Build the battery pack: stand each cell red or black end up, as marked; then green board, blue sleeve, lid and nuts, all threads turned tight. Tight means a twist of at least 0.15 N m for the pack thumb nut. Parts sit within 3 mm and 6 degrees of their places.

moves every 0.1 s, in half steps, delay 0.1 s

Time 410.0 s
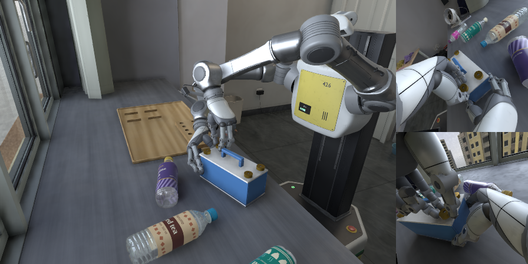C526 R512623433553557438424500435087t510500634i526608636m508598636r489546560e508578567 L517606437500600500449500586025t515470634i526429636m507429636r489457571e583525434

Rt494532499 Lt501496501i499506500m500506500
Rt494532499 Li500506500m500506500
Rt494532499 Lt501495500i500506500m500500499
Rt494532499 Lt500499499i500506499m500499499
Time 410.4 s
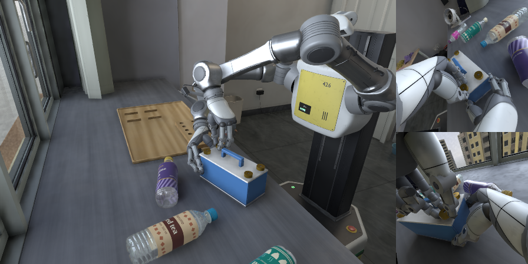C526 R512623433553557438424500435087t510500634i526608636m508598636r489546560e508578567 L517606437500600500449500586018t515467635i526434636m507432636r489457571e583525434

Rt494532499 Lt501489497m500507498
Rt494532499 Lt502479493i498508496m500513496r500500497
Rt494532499 Lt502479493i498508496
Rt494532499 L502498500500516500500t502476492i498510496m499512495r500500497
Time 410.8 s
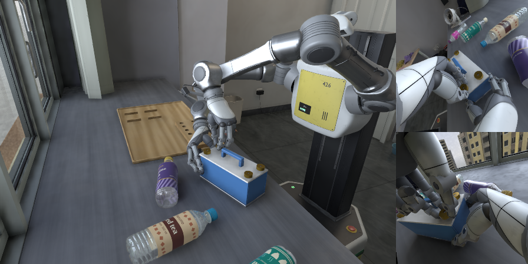C526 R512623433553557438424500435087t510500634i526608636m508598636r489546560e508578567 L517606437500600500449500586015t516466634i526436635m507434636r489457569e583525434

Rt495532499 L502498498500554500500t502477492r500500497e522482480
Rt495532499i500490502 L504496499500588500500t502477492r500500497
Rt495532499 L507496497500602500500t502475491i497511496m500513494r500500497
Rt495532499 L505498497500604502500t503471489i497513496m500514494r500499497
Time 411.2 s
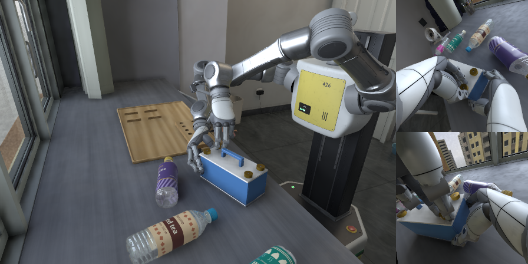C526 R512623433553557438424500435086t510500634i526606637m508598636r489546560e508578567 L517606437500600500492500600014t516465634i526436635m506434635r489457566e588521429

Rt495532499 L505498497500604502500t503468487i497514495m500515493r500499497e561492420
Rt495532499 L505498497500604500500t503468487r500499497
Rt495532499 L505498497502604500500t503468487r500499498e566516411
Rt495532499 L505498495502606502500t503468487i497514494
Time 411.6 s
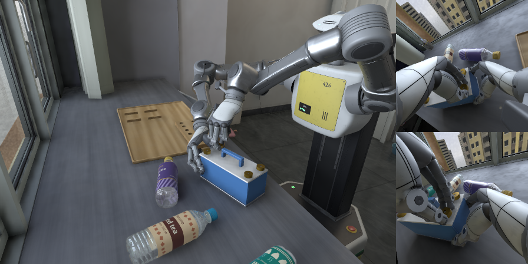C526 R512623433553557438424500435085t510500634i526605637m508598636r489546560e508578567 L517606437501600499563500578014t516465634i526436635m507434635r489455562e600519413

Rt495532499 L505498495502606502500t503468487r500498499e565532419
Rt495532499 L503498495502602500500t503469487
Rt495532499 L503498494502594500500t503469487
Rt495532499 L503498494502588502500t503469487e527510477
